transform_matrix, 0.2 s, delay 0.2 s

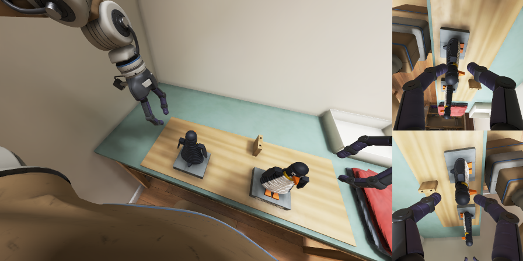R 332 -266 1066, 5 26 -96, -98 19 0, 52, tips 0 -35 146, 0 34 146. L 333 229 1060, 4 -26 -97, 99 17 0, 30, tips 0 23 146, 0 -23 146. Base. Head 20 52. Camera 91 26 1365, 58 21 -79, 34 -94 0
right matrix: -0.178 -0.983 0.049 0.332 -0.948 0.185 0.259 -0.266 -0.264 0.000 -0.964 1.066; gripper: 0.052; thumb: 0.000 -0.035 0.146; index: 0.000 0.034 0.146
left matrix: -0.162 0.986 0.041 0.333 0.952 0.167 -0.257 0.229 -0.260 -0.003 -0.965 1.060; gripper: 0.030; thumb: 0.000 0.023 0.146; index: 0.000 -0.023 0.146
base: 0.000 0.000 0.000
head: 0.351 0.907

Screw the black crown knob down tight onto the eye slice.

right matrix: -0.179 -0.983 0.047 0.331 -0.949 0.185 0.256 -0.335 -0.260 0.001 -0.966 1.077; thumb: 0.000 -0.034 0.146; index: 0.000 0.035 0.146
left matrix: -0.162 0.986 0.041 0.333 0.952 0.167 -0.257 0.228 -0.260 -0.002 -0.966 1.060; thumb: 0.000 0.024 0.146
head: 0.348 0.907
